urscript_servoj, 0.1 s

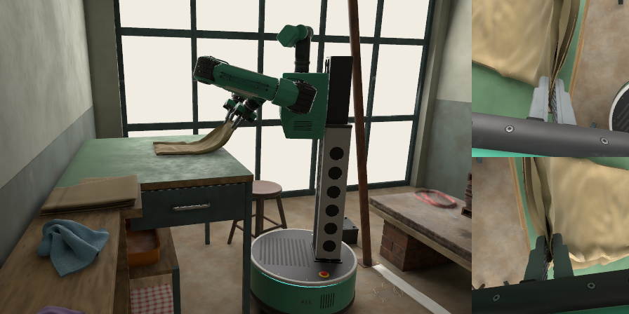R joints 77 71 -77 142 77 -57 -44, 431 -177 938, 34 51 -79, 78 31 54, 8. L joints 106 6 -102 137 -119 90 60, 378 -46 937, 59 -14 -79, -79 -31 -53, 6. Torso joints 552. Base. Camera 203 1714 1225, 9 -96 -25, -100 -10 1
servoj([1.3465, 1.2433, -1.3519, 2.4845, 1.3426, -0.9992, -0.7698]) # right
rq_move(237) # right
servoj([1.8554, 0.0996, -1.7772, 2.3889, -2.0826, 1.5695, 1.0485]) # left
rq_move(242) # left
set_torso([0.552])
set_base([0.000, 0.000, 0.0000])

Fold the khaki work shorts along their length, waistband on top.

servoj([1.4135, 1.2252, -1.3101, 2.4714, 1.4760, -1.0910, -0.7721]) # right
rq_move(242) # right
servoj([1.8855, 0.1386, -1.6955, 2.3842, -1.9769, 1.5389, 0.9962]) # left
rq_move(247) # left
set_base([0.000, 0.000, -0.0003])
